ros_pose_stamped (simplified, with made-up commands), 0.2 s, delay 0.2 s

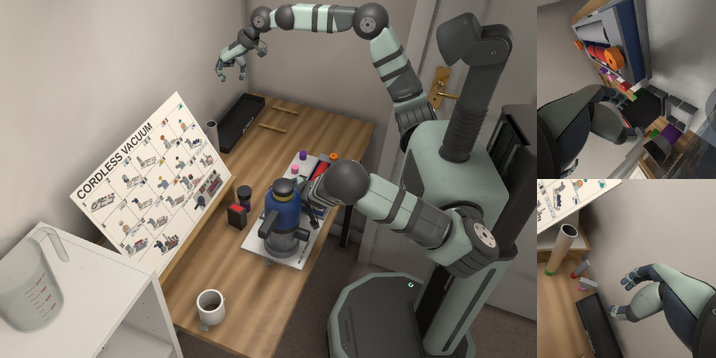R 587 -419 319, -1 -1 -100, 100 0 -1, 40, tips 12 13 104, 20 66 105, 5 65 105, -8 34 55. L 445 -158 77, 82 -25 -51, 42 87 25, 42, tips 12 -12 104, 20 -67 105, 5 -66 105, -9 -34 53. Base. Camera 489 776 1092, -1 -70 -71, -100 1 0
right_pose: {position: {x: 0.5869, y: -0.4191, z: 0.3188}, orientation: {x: -0.706, y: -0.708, z: 0.005, w: 0.001}}
right_gripper: {position: 0.0398}
right_thumb: {thumb_x: 0.0121, thumb_y: 0.0132, thumb_z: 0.1044}
right_index: {index_x: 0.0200, index_y: 0.0659, index_z: 0.1049}
right_middle: {middle_x: 0.0051, middle_y: 0.0654, middle_z: 0.1053}
right_ring: {ring_x: -0.0083, ring_y: 0.0337, ring_z: 0.0554}
left_pose: {position: {x: 0.4453, y: -0.1580, z: 0.0766}, orientation: {x: 0.251, y: 0.833, z: 0.001, w: 0.493}}
left_gripper: {position: 0.0417}
left_thumb: {thumb_x: 0.0124, thumb_y: -0.0117, thumb_z: 0.1039}
left_index: {index_x: 0.0195, index_y: -0.0665, index_z: 0.1051}
left_middle: {middle_x: 0.0050, middle_y: -0.0655, middle_z: 0.1051}
left_ring: {ring_x: -0.0085, ring_y: -0.0338, ring_z: 0.0534}
base: {forward: 0.0000, left: 0.0000, turn_left: 0.000}

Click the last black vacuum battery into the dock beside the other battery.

right_pose: {position: {x: 0.5865, y: -0.4190, z: 0.3190}, orientation: {x: -0.706, y: -0.708, z: 0.006, w: 0.001}}
right_gripper: {position: 0.0394}
right_thumb: {thumb_x: 0.0115, thumb_y: 0.0126, thumb_z: 0.1042}
right_index: {index_x: 0.0199, index_y: 0.0658, index_z: 0.1047}
right_middle: {middle_x: 0.0059, middle_y: 0.0660, middle_z: 0.1056}
right_ring: {ring_x: -0.0083, ring_y: 0.0338, ring_z: 0.0550}
left_pose: {position: {x: 0.4462, y: -0.1579, z: 0.1108}, orientation: {x: 0.251, y: 0.835, z: -0.001, w: 0.490}}
left_gripper: {position: 0.0416}
left_thumb: {thumb_x: 0.0124, thumb_y: -0.0121, thumb_z: 0.1040}
left_index: {index_x: 0.0195, index_y: -0.0672, index_z: 0.1051}
left_middle: {middle_x: 0.0050, middle_y: -0.0658, middle_z: 0.1051}
left_ring: {ring_x: -0.0086, ring_y: -0.0336, ring_z: 0.0549}
base: {forward: 0.0000, left: 0.0001, turn_left: 0.000}
